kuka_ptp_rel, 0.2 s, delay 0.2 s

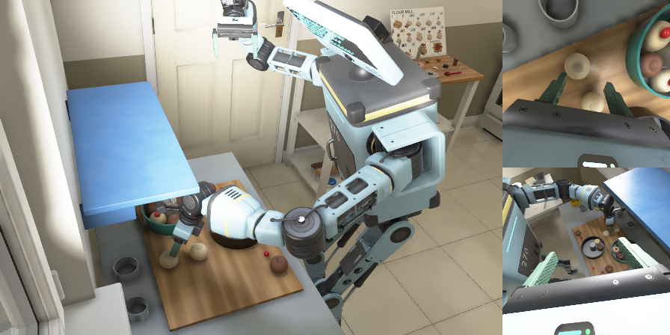R joints 95 48 -27 104 -58 93 -22, 420 -194 520, 3 82 -57, 100 -3 1, 110. L joints 89 30 -81 76 -114 68 25, 623 177 85, 28 -11 -95, -37 -93 0, 68. Torso joints 464. Base. Camera 611 1079 1052, -16 -78 -60, -99 16 6

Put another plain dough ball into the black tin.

L: PTP_REL {A1 0.01, A2 -0.09, A3 0.05, A4 -0.43, A5 0.11, A6 -0.09, A7 -0.35}
L: GRIP(71.0)
